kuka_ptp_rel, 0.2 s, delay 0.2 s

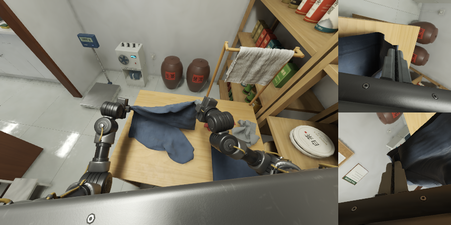R joints 16 30 -51 132 50 -68 115, 529 -198 1060, 88 12 -46, -47 35 -81, 2. L joints 15 2 -7 100 -10 -73 92, 627 204 947, 67 -7 -74, 70 -26 66, 3. Torso joints 872. Base. Head -6 54. Camera 123 -7 1557, 58 -6 -81, -10 -100 0

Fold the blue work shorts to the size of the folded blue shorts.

R: PTP_REL {A1 0.58, A2 -0.25, A3 0.07, A4 0.78, A5 0.07, A6 -1.00, A7 -0.28}
R: GRIP(0.5)
L: PTP_REL {A1 0.51, A2 0.64, A3 -0.78, A4 0.47, A5 0.87, A6 -0.87, A7 0.21}
L: GRIP(0.0)
